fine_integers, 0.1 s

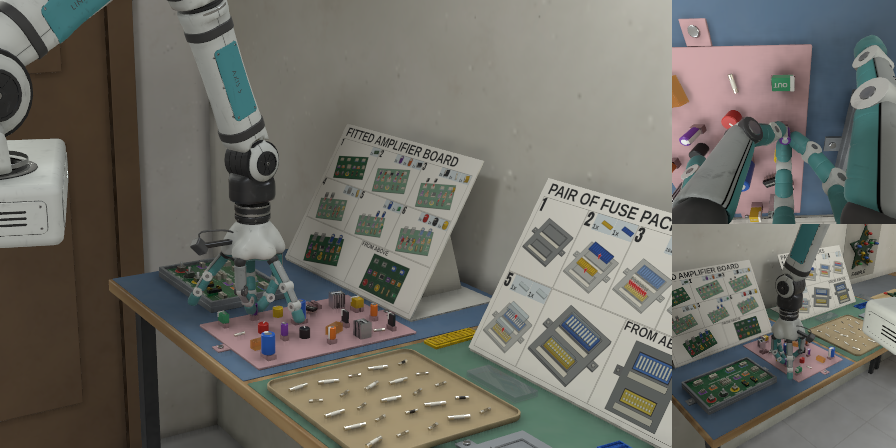R 458 255 28, 0 0 -100, 59 81 0, 6, tips 0 -10 146, 99 -32 140, 7 10 146, -7 9 146, -99 -32 140. Base. Camera 214 -1444 650, 21 94 -27, 98 -22 0
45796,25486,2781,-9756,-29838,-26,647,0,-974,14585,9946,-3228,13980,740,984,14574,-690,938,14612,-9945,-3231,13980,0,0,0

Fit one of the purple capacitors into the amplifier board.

45803,25501,2787,-9757,-29834,-30,0,0,1130,13056,9346,-3028,14380,-412,-568,13362,458,-682,13304,-9345,-3031,14380,-12,10,1
